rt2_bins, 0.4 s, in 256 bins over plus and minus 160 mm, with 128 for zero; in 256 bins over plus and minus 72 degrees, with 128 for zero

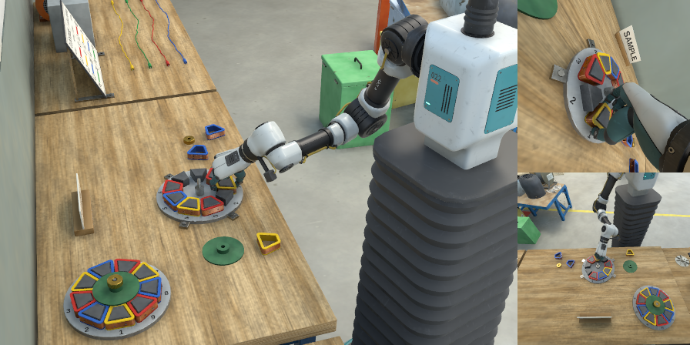R 367 -461 29, -11 -42 -90, 97 -26 0, 31, tips 16 14 124, 16 77 125, 6 45 63, -10 43 56, -22 42 51. Base. Camera 1057 851 1093, -43 -70 -57, -85 52 0

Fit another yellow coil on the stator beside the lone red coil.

0 128 129 137 128 128 128 158 127 102 133 126 152 133 128 128 128 128 128 128 128 128 128 128 128 128
